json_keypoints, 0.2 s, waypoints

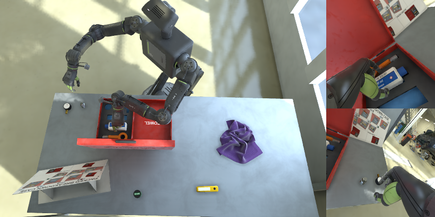R 571 -262 966, 4 6 -100, 95 31 6, 16, tips 15 25 124, 15 68 125, 7 44 74, -10 40 66, -22 39 60. L 538 86 881, 9 -1 -100, -72 -69 -6, 36, tips 15 -12 124, 15 -81 125, 6 -45 63, -10 -43 56, -22 -42 51. Base. Camera 674 622 2278, -29 -27 -92, -72 69 2
{"right": {"points": [566.2, -269.9, 1085.5, 554.1, -267.8, 964.8, 588.1, -256.6, 966.9], "thumb": [14.7, 25.3, 124.1], "index": [15.0, 68.3, 125.1], "middle": [6.6, 43.9, 74.2], "ring": [-9.7, 40.1, 65.9], "little": [-21.6, 39.1, 59.7]}, "left": {"points": [527.9, 86.5, 1000.6, 518.3, 66.3, 879.5, 558.1, 104.9, 882.6], "thumb": [15.1, -12.2, 124.3], "index": [14.7, -80.7, 125.1], "middle": [6.1, -44.8, 62.6], "ring": [-10.0, -43.1, 55.9], "little": [-21.7, -41.6, 51.1]}, "base": [0.0, 0.0, 0.000]}

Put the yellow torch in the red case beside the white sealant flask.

{"right": {"points": [566.2, -270.0, 1085.4, 554.1, -268.0, 964.7, 588.0, -256.9, 966.8], "thumb": [14.8, 25.2, 124.2], "index": [14.8, 68.3, 125.1], "middle": [5.8, 43.9, 73.6], "little": [-21.3, 39.1, 59.1]}, "left": {"points": [518.6, 98.7, 1027.6, 505.9, 80.9, 906.4, 550.3, 114.4, 909.6], "thumb": [15.2, -12.1, 124.3], "index": [14.8, -80.3, 125.0], "middle": [6.1, -43.8, 68.6], "ring": [-9.9, -40.2, 59.9], "little": [-20.7, -39.6, 56.1]}, "base": [-0.1, 0.3, 0.000]}
